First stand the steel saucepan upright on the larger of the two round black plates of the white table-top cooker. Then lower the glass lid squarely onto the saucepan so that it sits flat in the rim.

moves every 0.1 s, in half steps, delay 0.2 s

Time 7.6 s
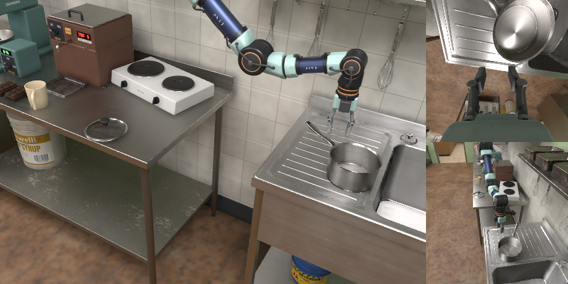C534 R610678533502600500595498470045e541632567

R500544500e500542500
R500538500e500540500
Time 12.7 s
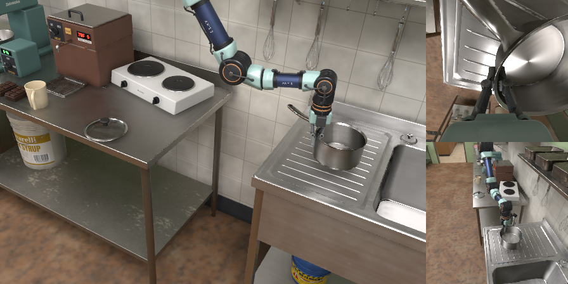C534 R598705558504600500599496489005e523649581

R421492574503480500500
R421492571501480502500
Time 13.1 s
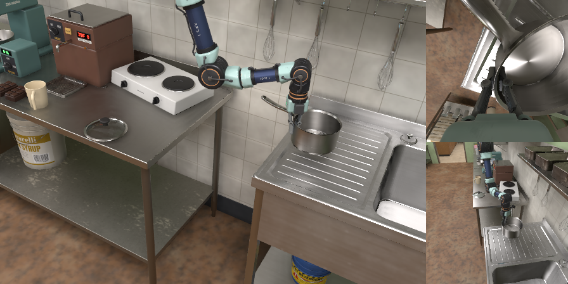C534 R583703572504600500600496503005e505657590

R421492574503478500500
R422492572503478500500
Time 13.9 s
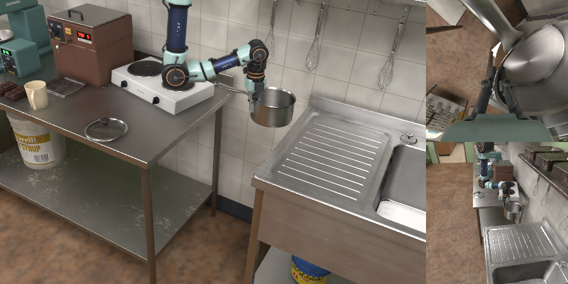C534 R546699605504600500593496536005e471659593

R421490574503478500500
R422490572506480501500
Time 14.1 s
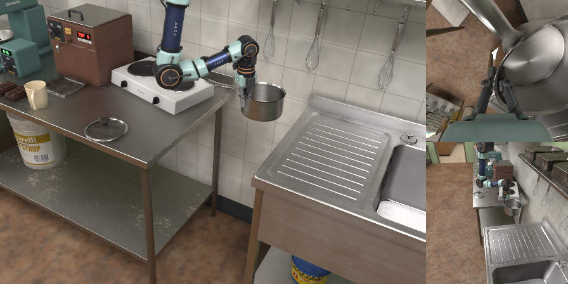C534 R538698613504600500591496542005e465658589

R421490574506480501500
R421490574504478502500
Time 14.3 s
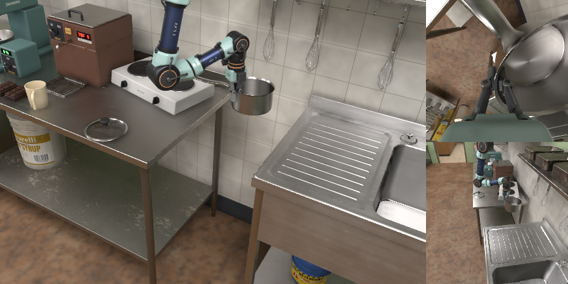C534 R531697619504600500588496548005e462657583

R421492574504478502500
R420492577506478501500
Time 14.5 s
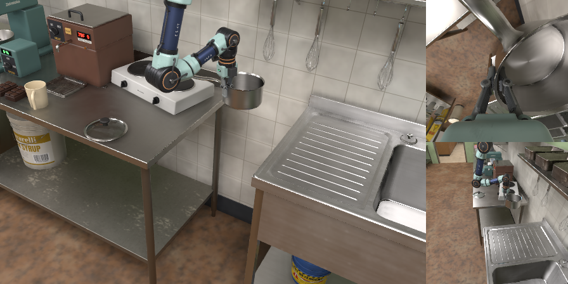C534 R520696629505600501583496556005e464656577

R421492574506478501500
R421494574504478502500
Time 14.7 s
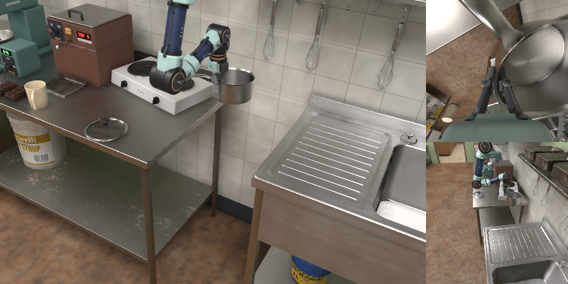C534 R513696634504600501579496561005e469656573

R419496575502480503500
R418496576504480502500
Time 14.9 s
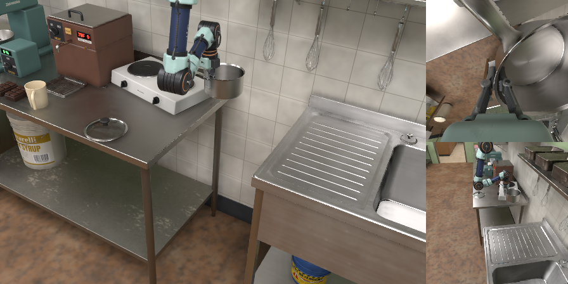C534 R503695644505600502572496569005e475657574

R416496575504478502500
R418496571503478500500
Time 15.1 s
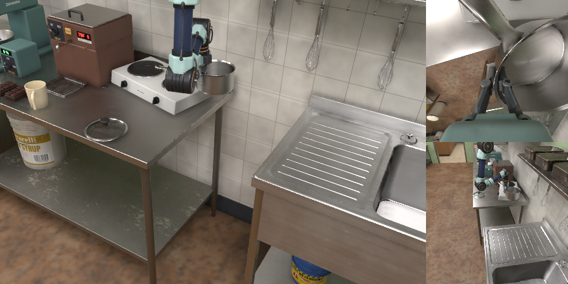C534 R494695652504600501567496574005e480659579

R418496573503480500500
R418496573504480502500
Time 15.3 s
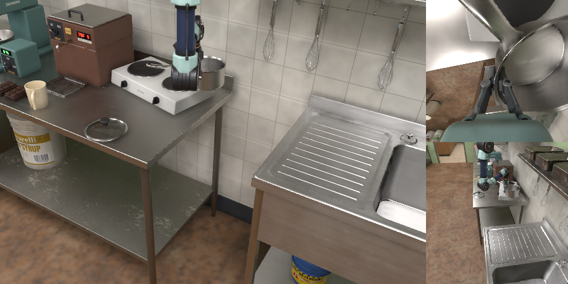C534 R487695658504600502562496578005e482660586

R418496573504480502500
R415496576504478502500
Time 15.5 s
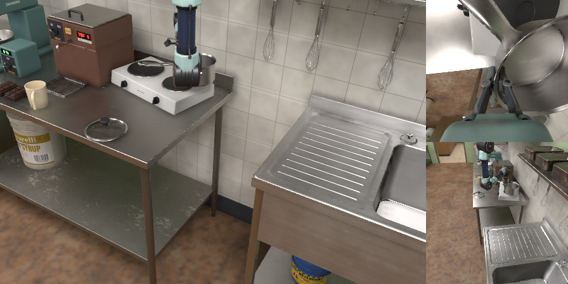C534 R476695667504600502554497584005e482660594

R415496576504478502500
R418496573504480502500
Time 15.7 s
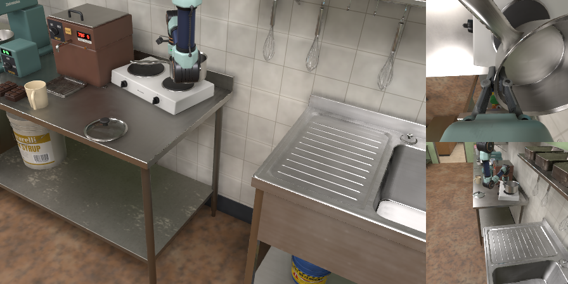C534 R467695675503600502548497588005e481660603

R416494575504480502500
R415494573506478501500
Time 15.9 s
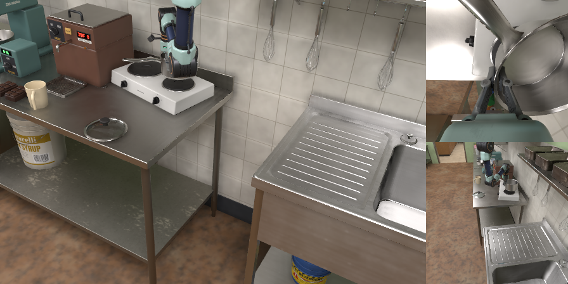C534 R460695681503600502542497591005e477658611

R417494572506480501500
R418494571504480502500
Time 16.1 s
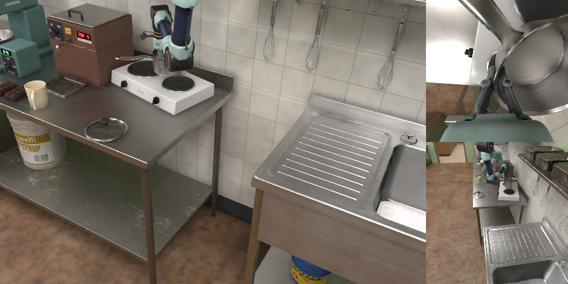C534 R449695690502600502533498594005e473656620

R432494559504484502500
R449492546506488501500
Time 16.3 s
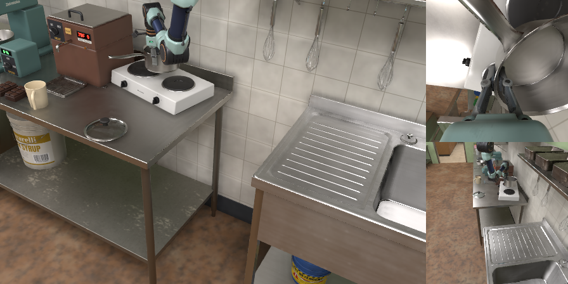C534 R442695696502600502527497596005e468652628

R473494524506494501500
R489494512
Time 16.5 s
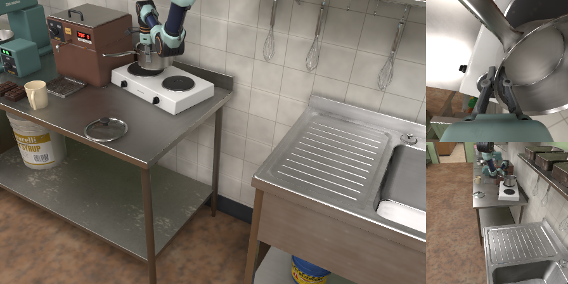C534 R434695703502600502519498598005e464648635

hold
R500496503504500502500
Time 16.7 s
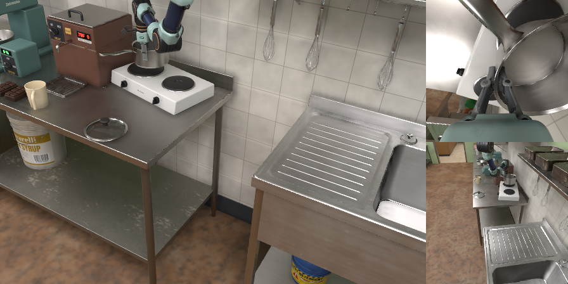C534 R430695707502600502516497599005e462646637

hold
hold
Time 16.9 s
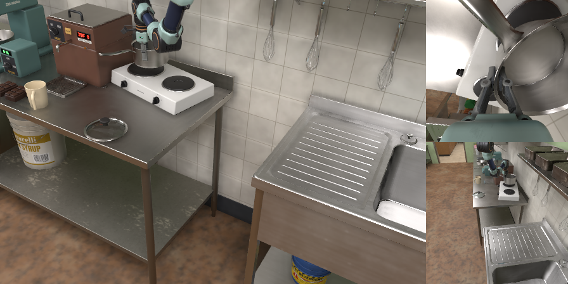C534 R429695707502600503516497599005e461646637

R488502510
R474508518504500502500
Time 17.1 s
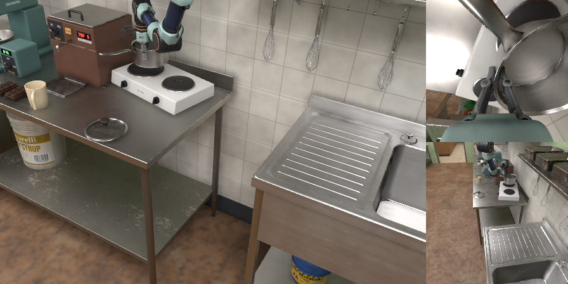C534 R429695707501600503516496599005e462646637

R471516521
R478526517
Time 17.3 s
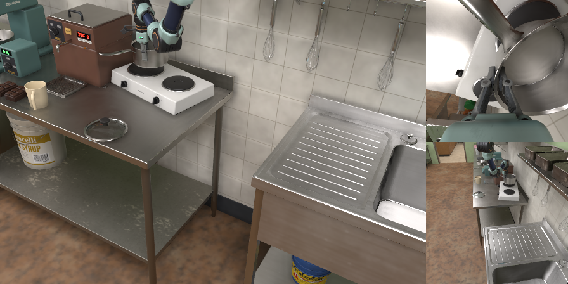C534 R428695708501600503516497599005e461646638

R486530511
R494524505
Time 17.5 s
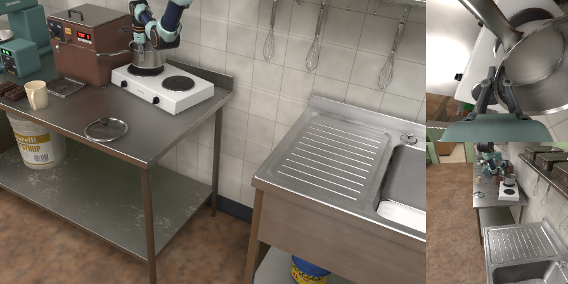C534 R425697710501600504516496599005e459644640

R498518501
R500514500
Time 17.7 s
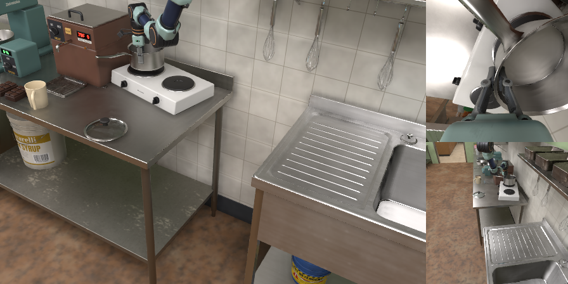C534 R423701711501600503516497599005e458643642

R498506501
R500500503
